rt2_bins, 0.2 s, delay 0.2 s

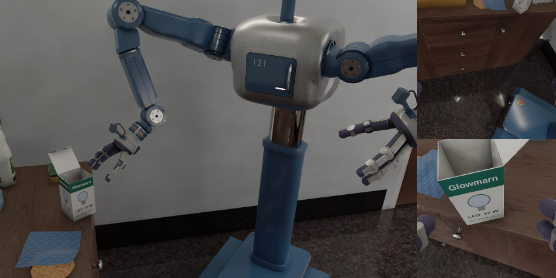R 513 -387 110, 75 -28 -60, -41 -91 -8, 101, tips 0 -60 145, 12 58 147, -12 58 147. L 521 316 368, 28 -74 -61, -88 -45 14, 126, tips 0 75 145, 12 -74 147, -12 -74 147. Camera 1254 378 677, -81 -43 -40, -49 87 4

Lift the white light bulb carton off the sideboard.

0 129 128 127 126 128 131 50 128 128 128 128 128 128 128 128 128 128 128 128 128 128 128 0 128 128 128 128 128 128 128 128 128
